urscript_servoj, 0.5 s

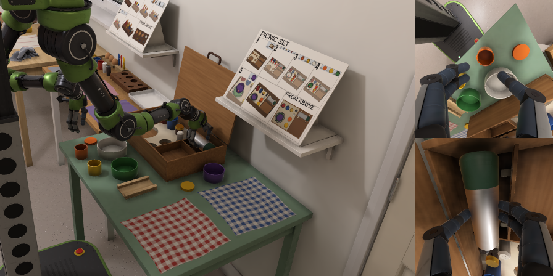R joints -21 23 65 -28 -36 -146, 698 -26 86, 29 1 -96, -96 -4 -29, 46, tips 0 -31 145, 12 32 147, -12 32 147. L joints -48 -43 143 -40 -100 -94, 208 186 159, 0 0 -100, 70 71 0, 50, tips 0 34 145, 12 -33 146, -12 -33 146. Torso joints 678. Base. Camera -219 -1369 1027, 50 71 -49, 84 -53 9
servoj([-0.3742, 0.3965, 1.1413, -0.4905, -0.6299, -2.5514]) # right
rq_move(161) # right
set_thumb([0.000, -0.031, 0.145]) # right
set_index([0.012, 0.032, 0.147]) # right
set_middle([-0.012, 0.032, 0.147]) # right
servoj([-0.8307, -0.7525, 2.4999, -0.7060, -1.7368, -1.6477]) # left
rq_move(155) # left
set_thumb([0.000, 0.034, 0.145]) # left
set_index([0.012, -0.033, 0.146]) # left
set_middle([-0.012, -0.033, 0.146]) # left
set_torso([0.678])
set_base([0.000, 0.000, 0.0000])

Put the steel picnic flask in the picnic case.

servoj([-0.3736, 0.4020, 1.0966, -0.5178, -0.5942, -2.5182]) # right
rq_move(191) # right
set_thumb([0.000, -0.014, 0.140]) # right
set_index([0.012, 0.017, 0.143]) # right
set_middle([-0.012, 0.018, 0.143]) # right
servoj([-0.8314, -0.7529, 2.4999, -0.7060, -1.7369, -1.6468]) # left
rq_move(154) # left
set_base([0.000, 0.000, 0.0001])
